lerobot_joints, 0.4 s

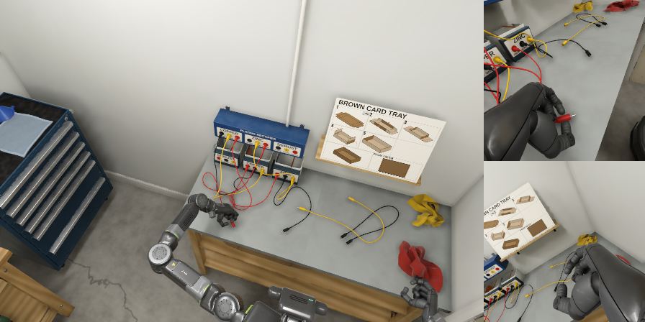R joints 147 89 -97 123 -77 55 -93, 424 -261 371, 31 85 -42, 94 -35 -1, 9, tips 17 29 106, 18 64 108, 6 43 74, -10 40 66, -22 39 59. L joints 119 93 -116 87 130 -66 -33, 406 473 39, -18 -38 -91, -91 42 0, 5, tips 18 -32 106, 18 -61 107, 7 -43 74, -10 -40 65, -22 -39 59. Torso joints 196. Base. Camera -195 -13 1602, 49 33 -81, 56 -83 -1
{"right_j1.pos": 146.9, "right_j2.pos": 89.3, "right_j3.pos": -96.6, "right_j4.pos": 123.5, "right_j5.pos": -77.3, "right_j6.pos": 54.7, "right_j7.pos": -92.7, "right_grip.pos": 10, "right_thumb_x.pos": 17.4, "right_thumb_y.pos": 29.5, "right_thumb_z.pos": 106.5, "right_index_x.pos": 17.5, "right_index_y.pos": 64.4, "right_index_z.pos": 108.0, "right_middle_x.pos": 6.3, "right_middle_y.pos": 43.5, "right_middle_z.pos": 74.1, "right_ring_x.pos": -10.0, "right_ring_y.pos": 40.0, "right_ring_z.pos": 65.9, "right_little_x.pos": -21.7, "right_little_y.pos": 38.7, "right_little_z.pos": 59.4, "left_j1.pos": 118.6, "left_j2.pos": 93.0, "left_j3.pos": -116.1, "left_j4.pos": 86.5, "left_j5.pos": 130.3, "left_j6.pos": -65.6, "left_j7.pos": -33.5, "left_grip.pos": 5, "left_thumb_x.pos": 17.9, "left_thumb_y.pos": -32.4, "left_thumb_z.pos": 105.6, "left_index_x.pos": 18.2, "left_index_y.pos": -60.8, "left_index_z.pos": 106.8, "left_middle_x.pos": 6.6, "left_middle_y.pos": -43.3, "left_middle_z.pos": 73.5, "left_ring_x.pos": -10.2, "left_ring_y.pos": -40.1, "left_ring_z.pos": 65.3, "left_little_x.pos": -21.6, "left_little_y.pos": -38.9, "left_little_z.pos": 59.1, "t1.pos": 196.2, "forward.pos": 0.0, "left.pos": 0.0, "turn_left.pos": 0.0}

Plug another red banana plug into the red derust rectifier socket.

{"right_j1.pos": 146.9, "right_j2.pos": 89.3, "right_j3.pos": -96.6, "right_j4.pos": 123.5, "right_j5.pos": -77.3, "right_j6.pos": 54.7, "right_j7.pos": -92.7, "right_grip.pos": 10, "right_thumb_x.pos": 17.4, "right_thumb_y.pos": 29.4, "right_thumb_z.pos": 106.5, "right_index_x.pos": 17.7, "right_index_y.pos": 64.8, "right_index_z.pos": 107.6, "right_middle_x.pos": 6.2, "right_middle_y.pos": 43.5, "right_middle_z.pos": 74.2, "right_ring_x.pos": -10.1, "right_ring_y.pos": 39.9, "right_ring_z.pos": 65.8, "right_little_x.pos": -21.5, "right_little_y.pos": 38.7, "right_little_z.pos": 59.4, "left_j1.pos": 116.6, "left_j2.pos": 94.8, "left_j3.pos": -115.3, "left_j4.pos": 98.7, "left_j5.pos": 115.9, "left_j6.pos": -54.7, "left_j7.pos": -29.2, "left_grip.pos": 1, "left_thumb_x.pos": 18.0, "left_thumb_y.pos": -36.5, "left_thumb_z.pos": 104.1, "left_index_x.pos": 18.4, "left_index_y.pos": -55.6, "left_index_z.pos": 105.4, "left_middle_x.pos": 6.4, "left_middle_y.pos": -43.3, "left_middle_z.pos": 73.8, "left_ring_x.pos": -10.2, "left_ring_y.pos": -40.4, "left_ring_z.pos": 65.7, "left_little_x.pos": -21.2, "left_little_y.pos": -38.9, "left_little_z.pos": 59.4, "t1.pos": 196.2, "forward.pos": -0.1, "left.pos": 0.0, "turn_left.pos": 0.0}
